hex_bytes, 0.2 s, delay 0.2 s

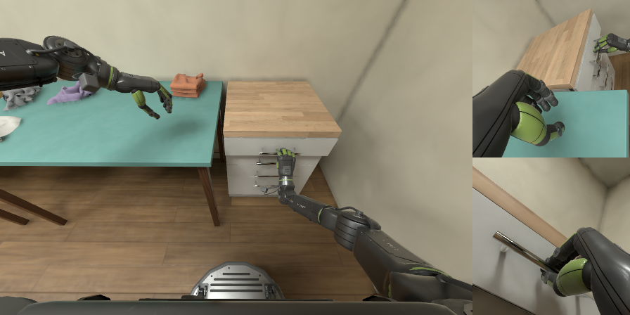R 211 558 544, 0 14 99, 0 -99 14, 0, tips 15 40 123, 22 49 125, 5 46 122, -13 47 122, -28 54 110. L -240 281 451, 17 98 11, -80 20 -57, 25, tips 15 -27 125, 21 -67 125, 4 -67 125, -13 -67 122, -28 -69 109. Base. Head 0 48. Camera 1257, 0 74 67, 100 0 0

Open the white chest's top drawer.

7F47EC769800800800FFF800800800800800800800800800800800800800800800800800800800800800BC1800800800800800800800800800800800800800800800800800800800800
